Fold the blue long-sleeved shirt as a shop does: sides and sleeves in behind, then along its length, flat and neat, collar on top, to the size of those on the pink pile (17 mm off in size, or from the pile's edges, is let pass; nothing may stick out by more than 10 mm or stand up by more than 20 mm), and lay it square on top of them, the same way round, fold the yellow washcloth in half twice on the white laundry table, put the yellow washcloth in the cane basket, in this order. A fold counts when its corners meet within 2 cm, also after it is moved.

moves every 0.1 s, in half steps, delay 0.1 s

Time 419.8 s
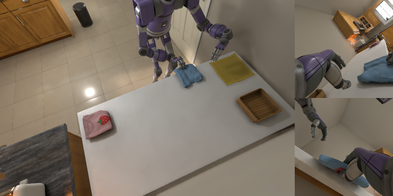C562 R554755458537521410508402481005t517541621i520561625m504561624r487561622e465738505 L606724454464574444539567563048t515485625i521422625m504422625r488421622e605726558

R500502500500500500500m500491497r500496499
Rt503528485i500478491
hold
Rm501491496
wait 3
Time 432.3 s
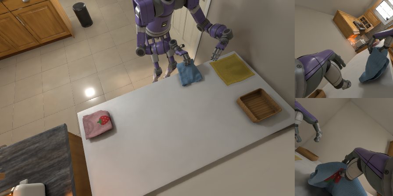C562 R558728449531562427523421443005t519540623i528558625m505560624r488557622e462737503 L606724454464574444539567563048t515485625i521422625m504422625r488421622e605726558

R511458472523500510500r500498500
R513458470523500510500t501532483i491482492m500490496
R514460469523500510500t501533483r500498500
R514462469523500510500i492482492
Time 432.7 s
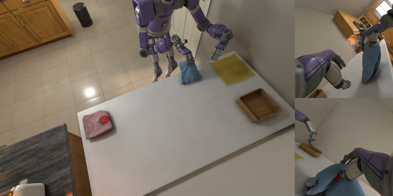C562 R560720443525575439529434430004t516540623i523558625m504560624r488555622e472736497 L606724454464574444539567563048t515485625i521422625m504422625r488421622e605726558

R515460466523500510500i496479491e554478442
R515462466522500509500e547466426
R515466466522500509500m501489496r500498500e541460428
R513466465522500509500t504533482e542456433
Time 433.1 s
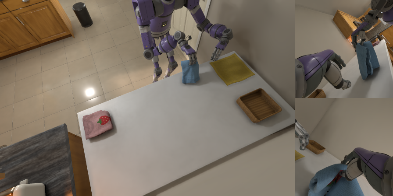C562 R563713436520586453533449421004t517540623i526557625m504559625r488555622e483729483 L606724454464574444539567563048t515485625i521422625m504422625r488421622e605726558

R513466465522500509500e543460447
R513466468522500509500e547462459
R513464470519500508500r500499499
R512464473516500508500
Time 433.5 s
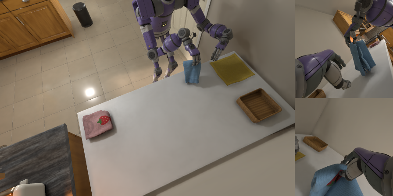C562 R566706430515593465536463414004t517539623i526557625m505559625r488554622e493721473 L606724454464574444539567563048t515485625i521422625m504422625r488421622e605726558

R511462474515500506500
R509464478514500505500e527456467
R504478489508500504500
Rt503534481
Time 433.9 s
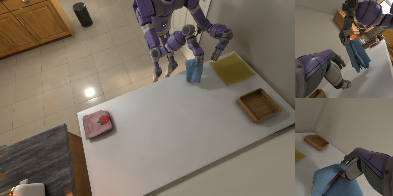C562 R567700426511596474537472411004t517539624i526557625m505559625r488554622e500712467 L606724454464574444539567563048t515485625i521422625m504422625r488421622e605726558

hold
hold
hold
hold
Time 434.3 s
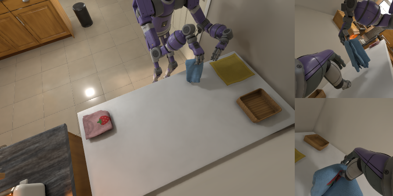C562 R567700426511596474537472411003t517539623i526557625m505559625r488554622e500712467 L606724454464574444539567563048t515485625i521422625m504422625r488421622e605726558

hold
hold
hold
hold
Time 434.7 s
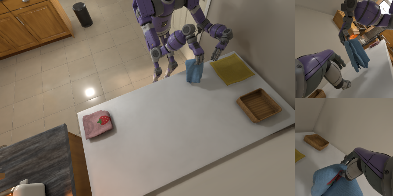C562 R567700426511596474537472411003t517539623i526557625m505559625r488554622e500713467 L606724454464574444539567563048t515485625i521422625m504422625r488421622e605726558

hold
hold
hold
hold
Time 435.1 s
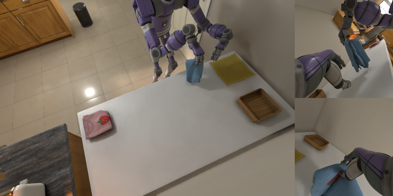C562 R567700426511596474537472411003t517539623i526557625m505559625r488554622e500713467 L606724454464574444539567563048t515485625i521422625m504422625r488421622e605726558

hold
hold
hold
hold
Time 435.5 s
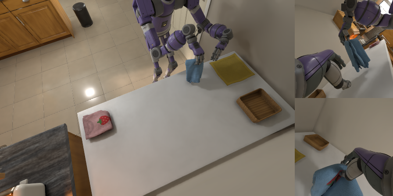C562 R567700426511596474537472411003t517539623i526557625m505559625r488554622e500713467 L606724454464574444539567563048t515485625i521422625m504422625r488421622e605726558

hold
hold
hold
hold
hold
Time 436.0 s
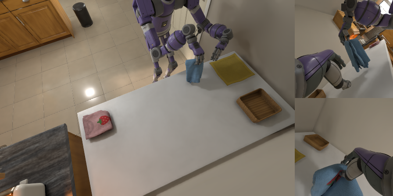C562 R567700426511596474537472411003t517539623i526557625m505559625r488554622e500713467 L606724454464574444539567563048t515485625i521422625m504422625r488421622e605726558

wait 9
R500496497504486502500e484490482
R502494496506472505500e470480467
R499494496506466505500e465474464
R500494497506466505500e463474465
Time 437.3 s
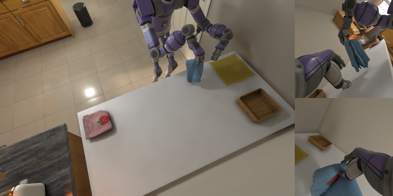C562 R567699426512597479552476418003t517539623i526557625m505559625r488554622e494709462 L606724454464574444539567563048t515485625i521422625m504422625r488421622e605726558

R500494497508466507500e465470467
R500494497508466507500e467470470
R499494496506466505500
R499496496505466506500
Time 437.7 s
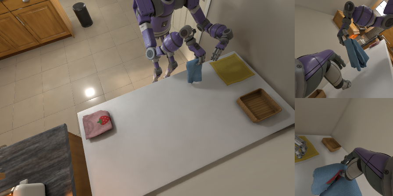C562 R567698425511599487573483433003t517539623i526557625m505559625r488554622e488703455 L606724454464574444539567563048t515485625i521422625m504422625r488421622e605726558

R500496497506466508500
R500496497508464507500
R500496497508464507500
R502496496508464507500
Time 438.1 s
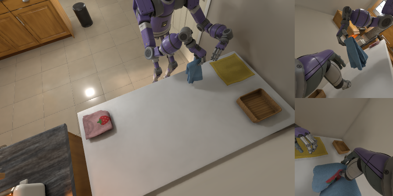C562 R567697425508599493587489451003t517539623i526557625m505559625r488554622e487699453 L606724454464574444539567563048t515485625i521422625m504422625r488421622e605726558

R502496496505464506500
R502498499503464508500
R500498500502464509500
R502498499498464511500
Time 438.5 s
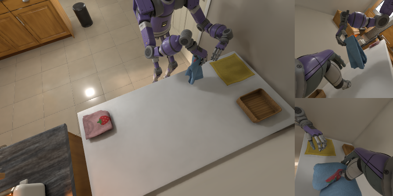C562 R568697424503600499598497480003t518540623i526557625m505559625r488554622e489694451 L606724454464574444539567563048t515485625i521422625m504422625r488421622e605726558

R502498499497464510500e508468487
R500498500497462510500e501460484
R500500500498462511500t502534482
R502498499498464511500
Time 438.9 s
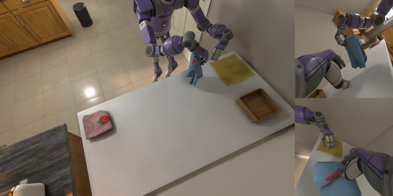C562 R567697424496600497600505508003t518540623i526557625m505558625r488554622e491687448 L606724454464574444540567563048t515485625i521422625m504422625r488421622e605726558

R503500500497464510500r500499500e510460490
R501498502497464510500i493479491e502450486
R499498498497464510500e506448488
R500498500497462510500m500489496r500499500e512450493
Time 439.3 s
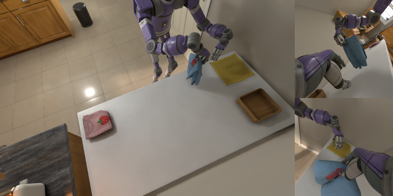C562 R568697424490599493594512532003t518540624i527557625m505559625r488553622e493677446 L606725454464574444539567563048t515485625i521422625m504422625r488421622e605726558

R501498502497462510500t502535481m500489495e520456497
R501500502498464511500e526458501
R500500500498464511500m500489495r500499500
R501498502497462510500e532464509
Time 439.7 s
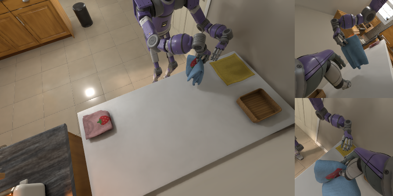C562 R567696424485598487578520559003t519540624i528556625m504558625r487553622e498668446 L606724454464574444539567563048t515485625i521422625m504422625r488421622e605727558

R500500503496462508500
R498500501494464505500e520476507
R500502503491464504500
R500502503491464504500e514478505
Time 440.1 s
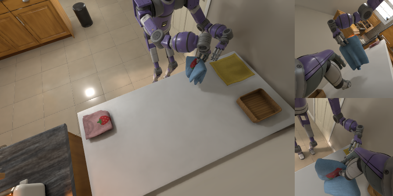C562 R567697424485597480560525576002t519540624i528556626m504558625r487552622e503663448 L606724454464574444539567563048t515485625i521422625m504422625r488421622e605726558

R500504503494462505500
R500502503492462503500
R498502504492464503500e511490504
R497504502492464506500e505482506
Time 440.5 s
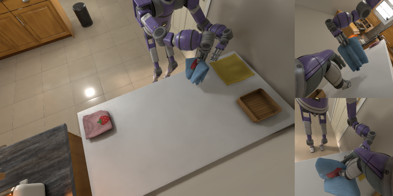C562 R567697424490595469533532589002t519540624i528557626m504557625r487552622e505660449 L606724454464574444539567563048t515485625i521422625m504422625r488421622e605726558

R498504501492466506500
R500504503492466503500
R498504504494464502500e498490501
R495506504496464501500
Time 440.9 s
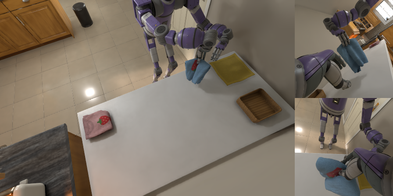C562 R567698425495593463511537592002t519540624i528557626m504557625r487552622e507657449 L606724454464574444539567563048t515485625i521422625m504422625r488421622e605726558

R495504504494466499500e492492496
R497506502494466499500
R497504502497466500500r500499500
R495508504497464500500e492494496
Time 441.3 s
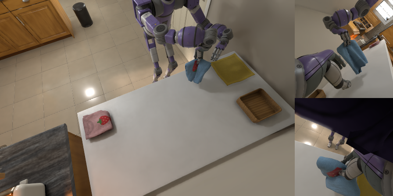C562 R567699425506591460486541590002t519540624i528557626m504557625r487552622e505657449 L606724454464574444539567563048t515485625i521422625m504422625r488421622e605726558

R495506504494466499500e484486495
R497504502494470499500
R500502503497482500500
hold
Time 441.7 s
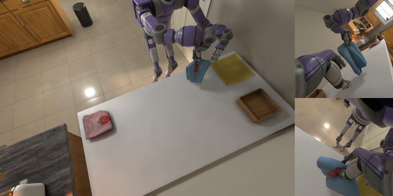C562 R567701426516590459466544583002t519540624i528557626m504557625r487552622e503655448 L606724454464574444539567563048t515485625i521422625m504422625r488421622e605727558

R500500500
hold
hold
hold
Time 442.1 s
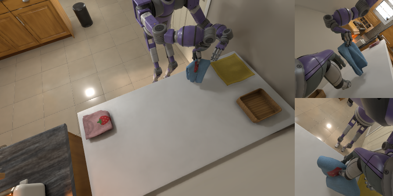C562 R567701426517590459465544583002t519540624i528557626m504557625r487552622e503655448 L606724454464574444539567563048t515485625i521422625m504422625r488421622e605726558

hold
hold
hold
hold
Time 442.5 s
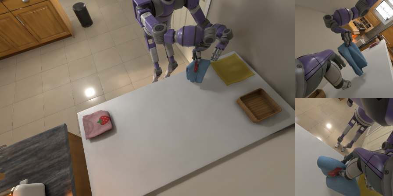C562 R567701426517590459465544583002t519540624i528557626m504557625r487552622e503655448 L606724454464574444539567563048t515485625i521422625m504422625r488421622e605726558

hold
hold
hold
hold
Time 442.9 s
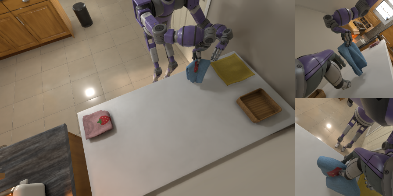C562 R567701426517590459465544583002t519540624i528557626m504557625r487552622e503655448 L606724454464574444539567563048t515485625i521422625m504422625r488421622e605726558

hold
hold
hold
hold
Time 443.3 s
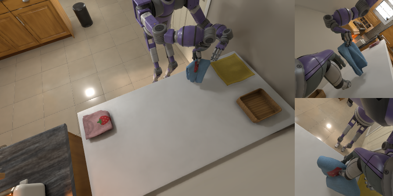C562 R567701426517590459465544583002t519540624i528557626m504557625r487552622e503655448 L606724454464574444539567563048t515485625i521422625m504422625r488421622e605726558

hold
hold
hold
hold
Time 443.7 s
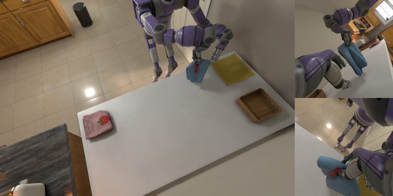C562 R567701426517590459465544583002t519540624i528557626m504557625r487552622e503655448 L606724454464574444539567563048t515485625i521422625m504422625r488421622e605726558

hold
hold
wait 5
R498510504497498500500
R496522508493498498500
